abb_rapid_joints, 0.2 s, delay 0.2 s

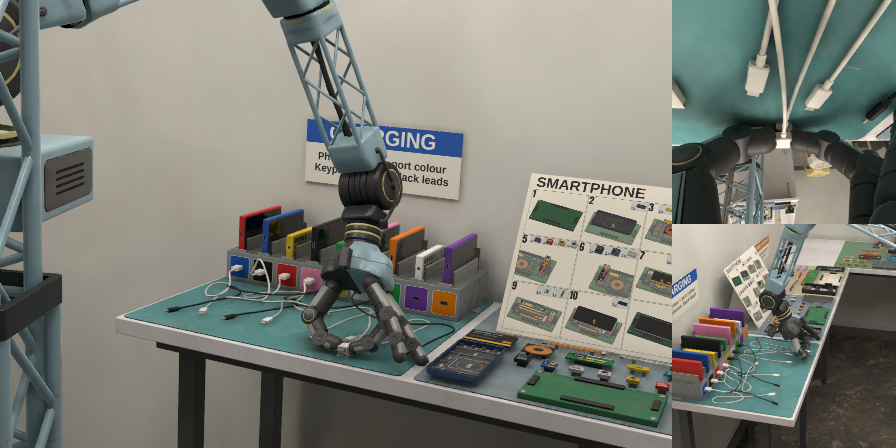R joints 32 63 -10 93 -8 50 77, 464 -417 8, -49 6 -87, -28 -95 10, 10, tips 0 -19 157, 30 115 165, 0 15 160, -30 101 173. Torso joints 644. Camera -938 -542 495, 97 10 -20, 12 -99 5
MoveAbsJ [31.7,63.3,-9.7,93.1,-8.3,49.7,76.7], vmax, fine, tool0;
g_MoveTo 10.4;
Set_thumb [0.0,-18.7,157.0];
Set_index [30.3,115.4,164.9];
Set_middle [0.0,15.0,160.0];
Set_ring [-30.3,101.0,173.3];
Set_torso [644.2];

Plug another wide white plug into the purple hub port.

MoveAbsJ [32.1,62.7,-9.4,93.3,-8.0,50.4,76.1], vmax, fine, tool0;
g_MoveTo 0.0;
Set_thumb [0.0,-12.2,154.0];
Set_index [30.3,107.7,170.6];
Set_middle [0.0,5.5,154.9];
Set_ring [-30.3,94.9,175.9];
